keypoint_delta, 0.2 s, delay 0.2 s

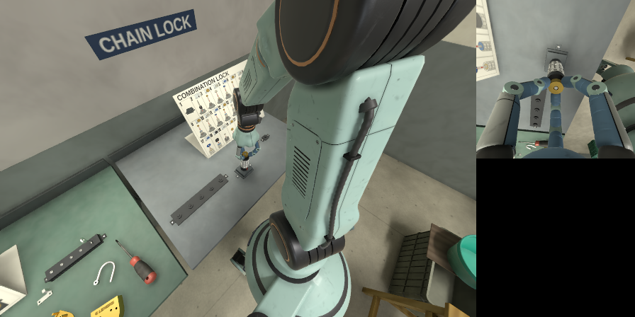R 28 534 403, 0 100 0, 45 0 -89, 20, tips 0 -18 146, 17 9 146, -15 9 146. Base. Camera 672, 0 82 58, 100 0 0

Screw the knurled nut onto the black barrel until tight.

R499499500492500499512500501t500497500i502501500m497501500 B500500500
